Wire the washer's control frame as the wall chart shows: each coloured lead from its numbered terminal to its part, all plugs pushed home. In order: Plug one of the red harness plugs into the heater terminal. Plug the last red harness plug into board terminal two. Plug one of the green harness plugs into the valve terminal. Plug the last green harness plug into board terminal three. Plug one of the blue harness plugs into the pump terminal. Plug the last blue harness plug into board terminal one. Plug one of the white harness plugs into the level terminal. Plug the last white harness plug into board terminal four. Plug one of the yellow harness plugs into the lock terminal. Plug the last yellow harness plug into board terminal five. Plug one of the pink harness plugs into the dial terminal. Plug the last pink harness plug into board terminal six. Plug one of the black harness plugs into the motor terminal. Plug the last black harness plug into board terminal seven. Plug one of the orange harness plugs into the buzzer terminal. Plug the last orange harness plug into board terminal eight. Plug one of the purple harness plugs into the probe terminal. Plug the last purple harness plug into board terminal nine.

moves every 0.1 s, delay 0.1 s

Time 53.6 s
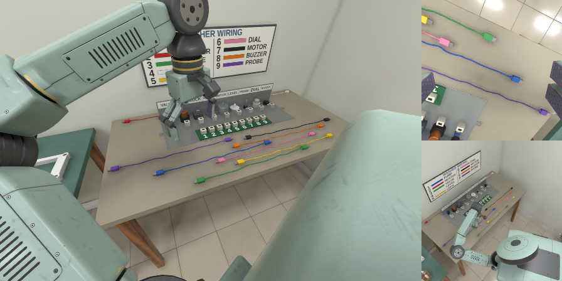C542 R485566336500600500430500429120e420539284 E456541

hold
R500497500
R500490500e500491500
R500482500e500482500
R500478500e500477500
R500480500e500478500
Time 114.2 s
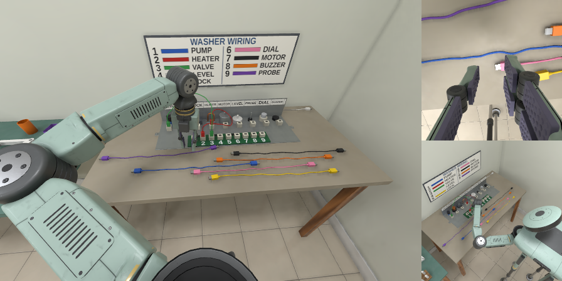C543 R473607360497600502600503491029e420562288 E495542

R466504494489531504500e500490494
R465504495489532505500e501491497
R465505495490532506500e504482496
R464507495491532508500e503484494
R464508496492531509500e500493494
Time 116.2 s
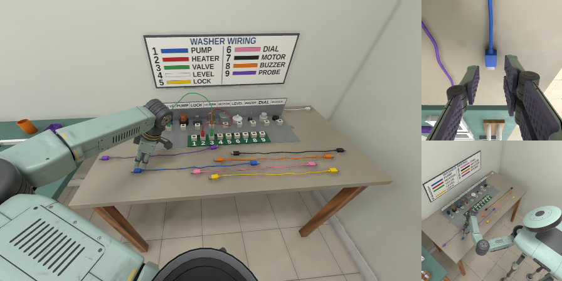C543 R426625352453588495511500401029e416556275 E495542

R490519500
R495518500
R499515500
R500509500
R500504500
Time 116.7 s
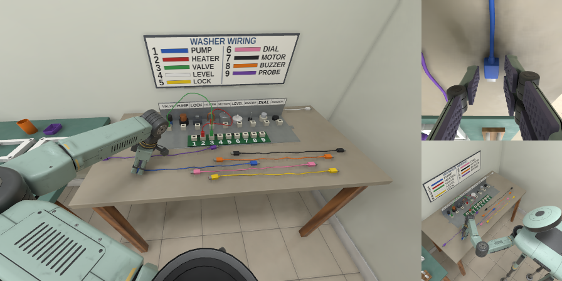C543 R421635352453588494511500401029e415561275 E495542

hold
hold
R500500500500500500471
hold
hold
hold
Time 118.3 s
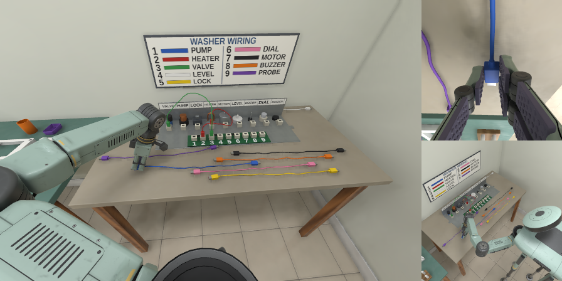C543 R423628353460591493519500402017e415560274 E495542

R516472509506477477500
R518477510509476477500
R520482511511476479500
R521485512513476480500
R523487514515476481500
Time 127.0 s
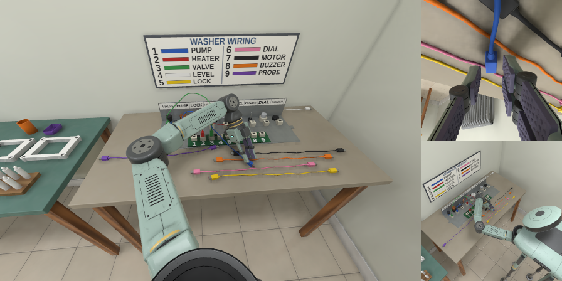C543 R538633367541582460571499571025e453588325 E495542

hold
hold
R500503500500500501475
hold
hold
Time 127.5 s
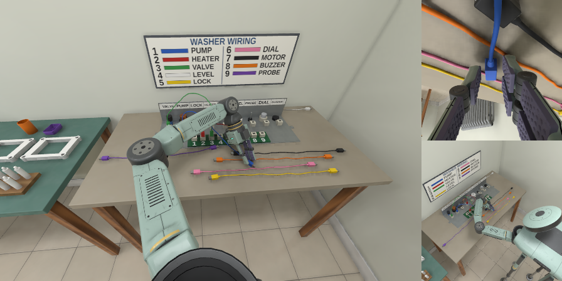C543 R538635368541582460571499570025e453589325 E495542

hold
R499502499
hold
hold
hold
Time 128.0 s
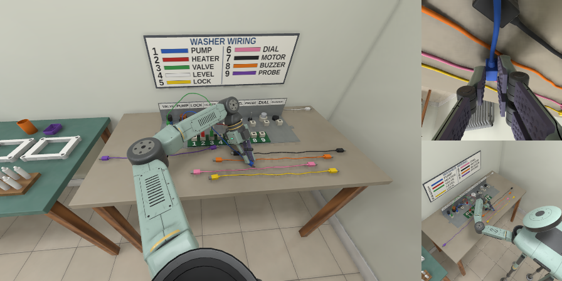C543 R538635368541582460571499570013e453589325 E495542

hold
hold
R496489500501503502500
R493475500503508504500
R489465501508515506500
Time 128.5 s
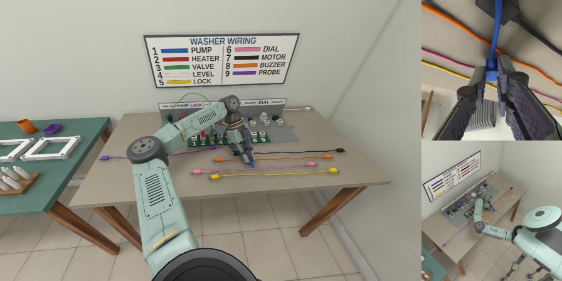C543 R537632367538583460573499568013e453587325 E495542

R483464502513523509500
R477471503516526509500
R474478504517527508500e496462493
R470484505518527506500e488465488
R469488505518527505500e481478485
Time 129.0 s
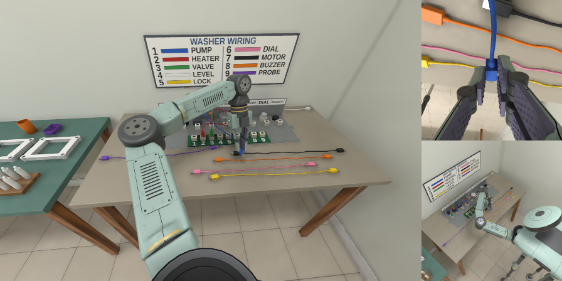C543 R526616369510596474595499531013e454570325 E495542

R467491506518527502500
R466493506518527500500
R465494506518527499500
R466494506518527497500
R466495506518527495500
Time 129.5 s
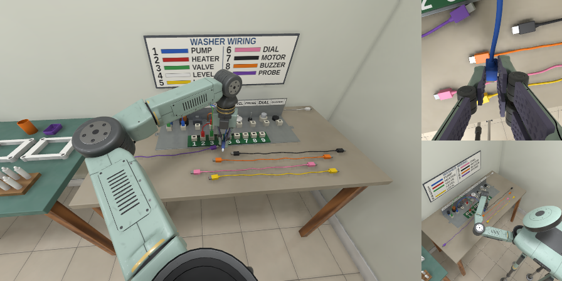C543 R508612371502600506598499481013e439564313 E495542

R465496506517527493500
R465497506516527491500
R466497506515527489500
R465497507514527488500
R466497508513527487500
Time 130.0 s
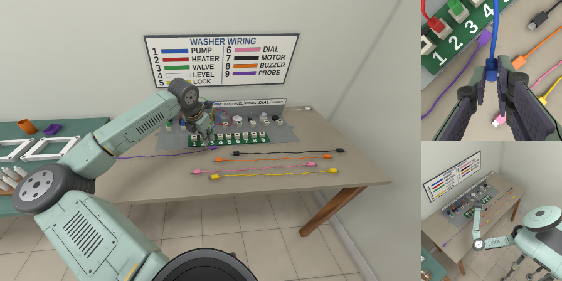C543 R489610374526592530576499435013e419577291 E495542

R466497510512527486500
R467498512510527485500
R468498515508527484500
R472499521507526484500
R479500531505523486500
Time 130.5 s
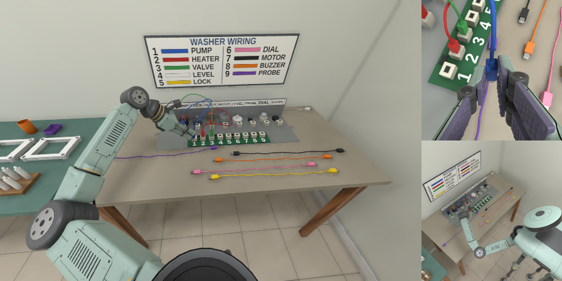C543 R471608380564573523536498407013e416598283 E495542

R488503540503518489500
R498510543502512493500
R506520541502507496500
R509524530501503498500
R508524516501501500500
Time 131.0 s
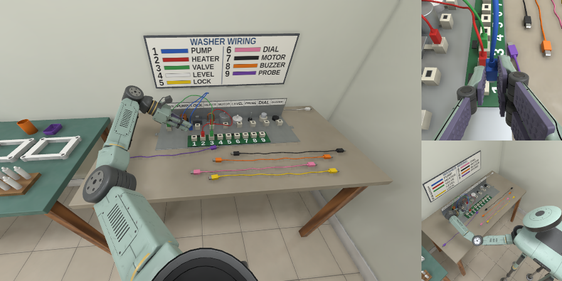C543 R467614400580559508511499401013e431597306 E495542

R504517507
R502507502
hold
R500500500
hold
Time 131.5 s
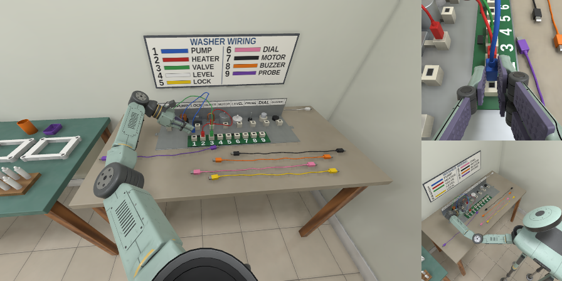C543 R468620403580560509511500401013e435598310 E495542

R499502500500501501500
R498506500
R499508500500501501500
R501509500
R503508500
R504508499
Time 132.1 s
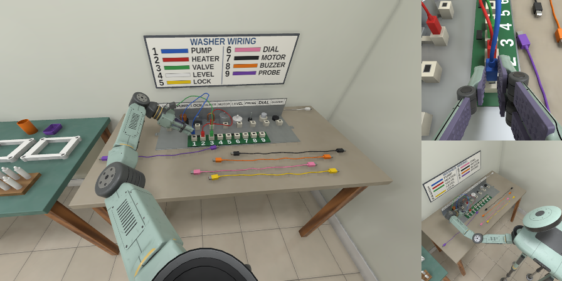C543 R468623403579561507509500400013e435599310 E495542

R502508500
R499507500
R499509500
R499510500500500502500
R500511500
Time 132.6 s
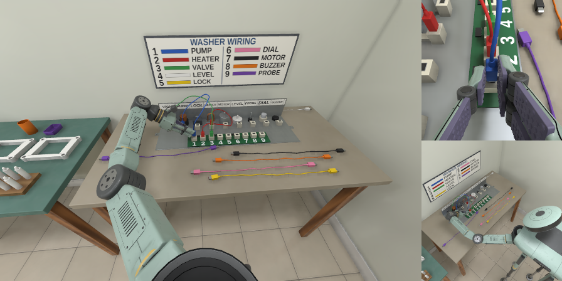C543 R469626403579560508509500400013e435601310 E495542

R499513500499500503500
R499515500
R500517500498500504500
R501518501
hold
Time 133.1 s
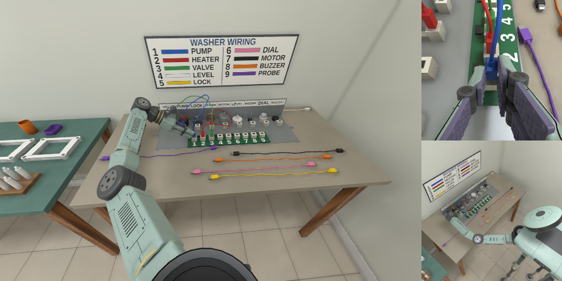C543 R468628403579561508509501400013e435602310 E495542

hold
R501508500499500502500
R501503500499500500512
R501501500
hold
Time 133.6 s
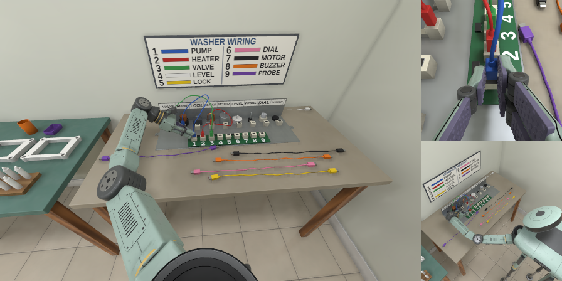C543 R468628403579561508510501400014e436602310 E495542

hold
R498499500500500502500
R488496499500500507500
R477490498499500513500
R469475494499500517500
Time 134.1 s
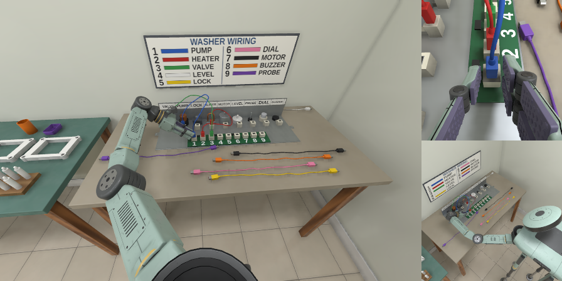C543 R467628402576564507509500400025e435600309 E495542

R468463488499500517500
R479456475499500513500
R494458461499500507500
R504469450499498504500
R511479444499495504504
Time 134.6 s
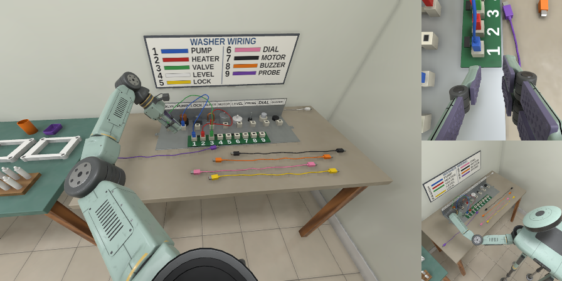C543 R455609392558581506510501400025e426586302 E495542

R522489448498488506500
R533494459497480509500
R540498470496475511500
R544499475495472511500e496479491
R543499481493471510500
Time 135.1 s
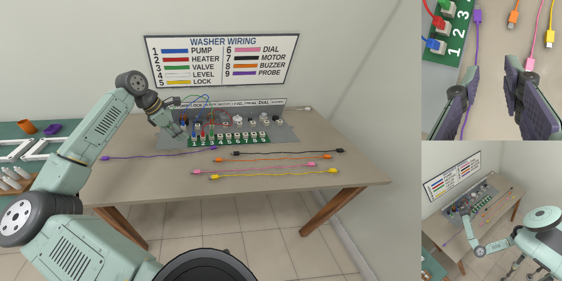C543 R469603368541589517537501407029e414584280 E495542

R544500484492470510500
R544500485491470509500
R544500485491471508500
R544500485489471507500
R545500484488471506500
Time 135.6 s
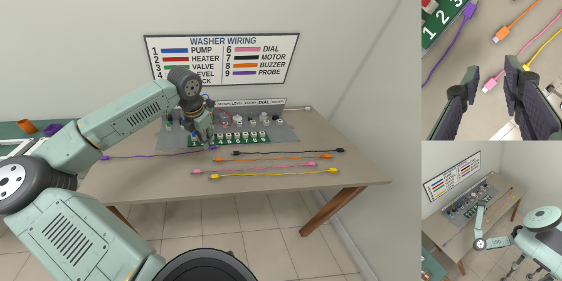C543 R492602360514597519580500440029e420564288 E495542

R545500484488470505500
R544500484488471504500
R545500484487471502500
R547500484487470501500e535498532
R546500484487471499500e531510531
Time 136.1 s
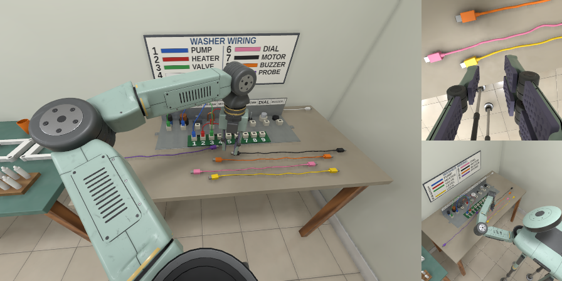C543 R517602352500600499599500490029e439548306 E495542

R547500484487471498500e528508525
R547500484488471497500
R547500484488471496500
R545501484488471494500
R544503485489471493500
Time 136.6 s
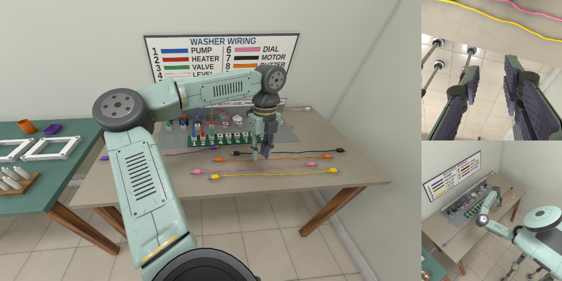C543 R542603344510597478591500542029e454550319 E495542

R541503486490473492500
R534504488492475492500
R524506491494480493500
R515506495496486494500
R507504498498492496500
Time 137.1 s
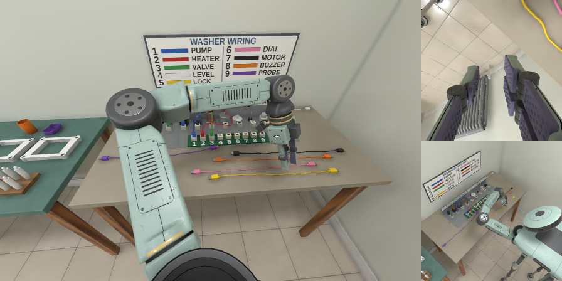C543 R562605337533590472562501578029e457551321 E495542

R501501500
hold
hold
R500500500
B501498500
B503494500
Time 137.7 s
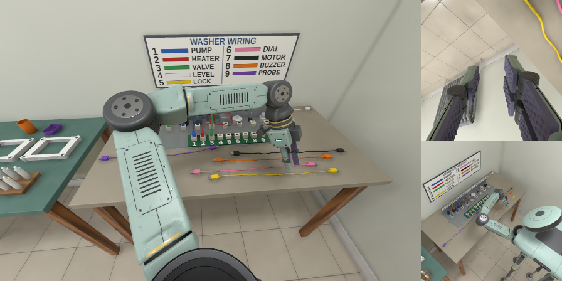C543 R564606337539588473557500582029e456552320 E495542

B506489500
B509485500
B511481500
B513477500
B514474500
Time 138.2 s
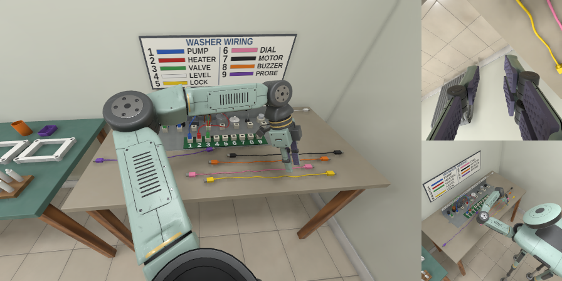C543 R564606337539588473557500582029e456552320 E495542

B516470500
B518468500
B520465500
B522462500
B523459500
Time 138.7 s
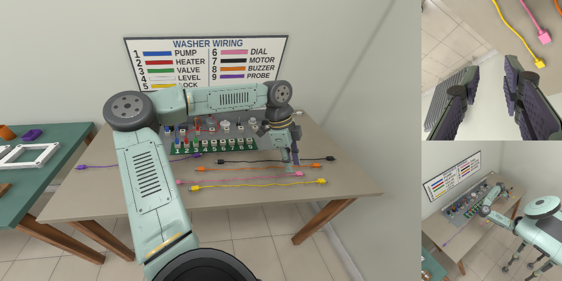C543 R564606337539588473557500582029e456552321 E495542

B524458500
B525456500
B525456500
B525455500
B525455500
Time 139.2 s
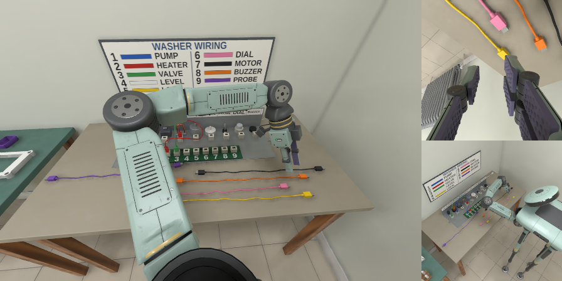C543 R564606337538588473557500582029e456552320 E495542

B525456500
B524457500
B523458500
B523459500
B522462500
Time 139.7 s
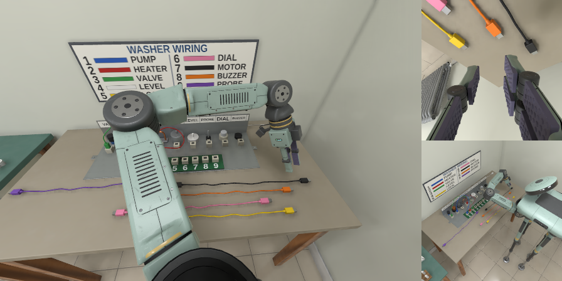C543 R564606337539588473557500582029e456552321 E495542

B520464500
B519466501
B517470500
B516473500
B513477500
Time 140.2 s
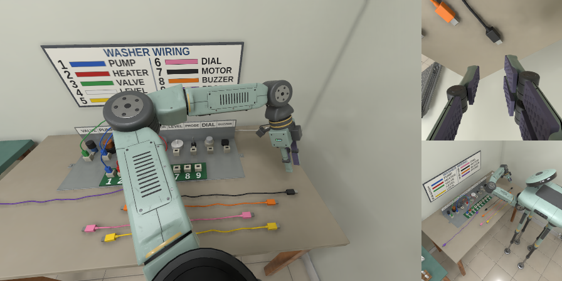C543 R564606337538588473557500582029e456552321 E495542

B511480500
B509484500
B506489500
B504493500
hold
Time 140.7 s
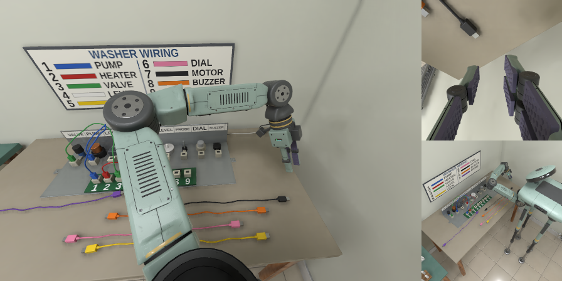C543 R564606337538588473557500582029e455552320 E495542

hold
hold
hold
hold
R498500514500497500500
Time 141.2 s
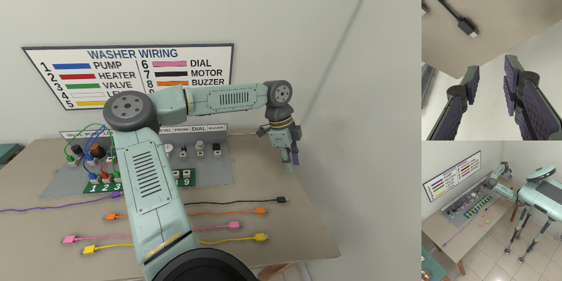C543 R564606337539588473557500582029e456552321 E495542

R496500530500493500500
R493501546500489500500
R492502557500486500500
R491502563500485500500
R491503562501486500500
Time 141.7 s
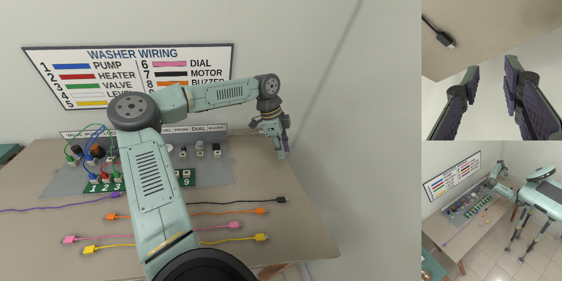C543 R561606355542588479544501590029e457553322 E495542

R491503562501485500500
R491504562501485500500
R492506562501486500500
R492508562501486500500
R493510562501485500500
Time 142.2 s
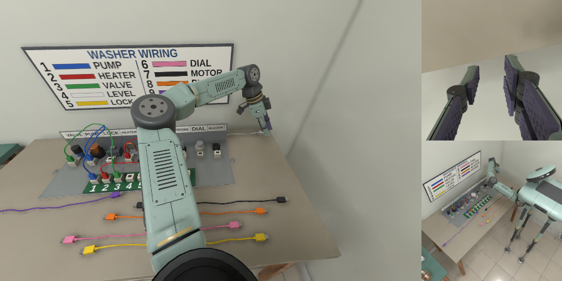C543 R555608388546588490519501598029e466558327 E495542

R495515560501485500500
R500522553501487500500
R506528542501489501500
R509528527501492501500
R510522513502495500500
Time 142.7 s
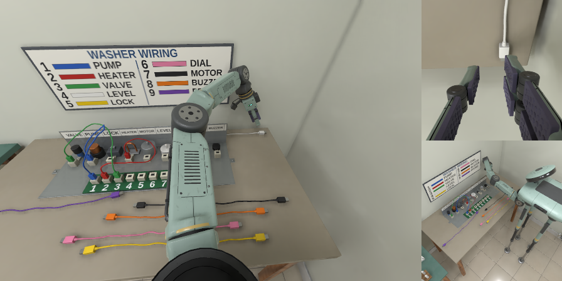C543 R553617417547588501495502600029e485567335 E495542

R507513505
R503505501501499500500
hold
hold
R505504500500496500503
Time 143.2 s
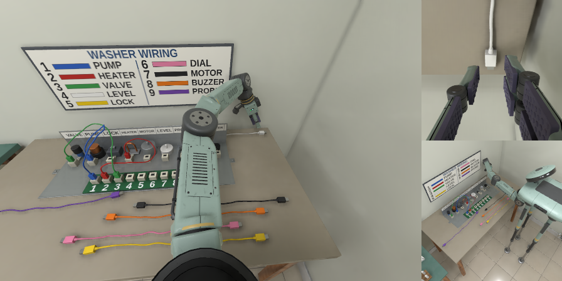C543 R555624420547588504491500600029e488571336 E495542

R511509499500493499503
R514515499500493499503
R511518500501494499500
R507519500
R503517500500498500500
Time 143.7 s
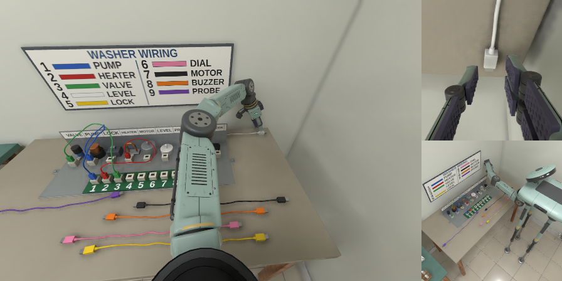C543 R560629420547588509481500598032e487572336 E495542

R502512500
R501509500500500500500
hold
R500501500
hold
